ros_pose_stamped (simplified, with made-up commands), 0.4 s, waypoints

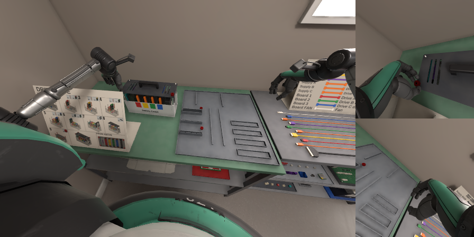R 609 -274 236, 0 -1 -100, 96 27 -1, 28, tips 15 25 124, 24 68 125, 7 68 125, -10 40 66, -21 39 60. L 515 477 186, 0 0 -100, -67 -75 0, 18, tips 15 -30 124, 23 -64 125, 7 -62 125, -10 -40 66, -21 -39 60. Base. Head 17 49. Camera 85 23 571, 61 19 -77, 28 -96 -1
right_pose: {position: {x: 0.6089, y: -0.2742, z: 0.2362}, orientation: {x: 0.606, y: 0.796, z: -0.005, w: 0.002}}
right_gripper: {position: 0.0277}
right_thumb: {thumb_x: 0.0149, thumb_y: 0.0255, thumb_z: 0.1240}
right_index: {index_x: 0.0238, index_y: 0.0680, index_z: 0.1253}
right_middle: {middle_x: 0.0066, middle_y: 0.0683, middle_z: 0.1255}
right_ring: {ring_x: -0.0098, ring_y: 0.0400, ring_z: 0.0659}
right_little: {little_x: -0.0214, little_y: 0.0388, little_z: 0.0598}
left_pose: {position: {x: 0.5148, y: 0.4775, z: 0.1860}, orientation: {x: -0.935, y: 0.356, z: -0.001, w: 0.002}}
left_gripper: {position: 0.0179}
left_thumb: {thumb_x: 0.0150, thumb_y: -0.0303, thumb_z: 0.1244}
left_index: {index_x: 0.0235, index_y: -0.0639, index_z: 0.1255}
left_middle: {middle_x: 0.0066, middle_y: -0.0625, middle_z: 0.1252}
left_ring: {ring_x: -0.0098, ring_y: -0.0399, ring_z: 0.0657}
left_little: {little_x: -0.0212, little_y: -0.0390, little_z: 0.0596}
base: {forward: 0.0000, left: 0.0000, turn_left: 0.000}
head: {pan: 0.288, tilt: 0.849}

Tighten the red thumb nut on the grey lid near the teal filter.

right_pose: {position: {x: 0.6094, y: -0.2744, z: 0.2359}, orientation: {x: 0.605, y: 0.796, z: -0.005, w: 0.002}}
right_thumb: {thumb_x: 0.0151, thumb_y: 0.0250, thumb_z: 0.1240}
right_index: {index_x: 0.0238, index_y: 0.0674, index_z: 0.1252}
right_middle: {middle_x: 0.0066, middle_y: 0.0681, middle_z: 0.1255}
right_ring: {ring_x: -0.0099, ring_y: 0.0400, ring_z: 0.0657}
right_little: {little_x: -0.0210, little_y: 0.0393, little_z: 0.0594}
left_pose: {position: {x: 0.5148, y: 0.4772, z: 0.1837}, orientation: {x: -0.999, y: 0.051, z: 0.002, w: 0.005}}
left_gripper: {position: 0.0111}
left_thumb: {thumb_x: 0.0149, thumb_y: -0.0298, thumb_z: 0.1246}
left_index: {index_x: 0.0235, index_y: -0.0560, index_z: 0.1255}
left_middle: {middle_x: 0.0066, middle_y: -0.0549, middle_z: 0.1253}
left_ring: {ring_x: -0.0098, ring_y: -0.0400, ring_z: 0.0659}
left_little: {little_x: -0.0210, little_y: -0.0390, little_z: 0.0596}
base: {forward: 0.0000, left: 0.0001, turn_left: 0.000}
head: {pan: 0.287, tilt: 0.847}
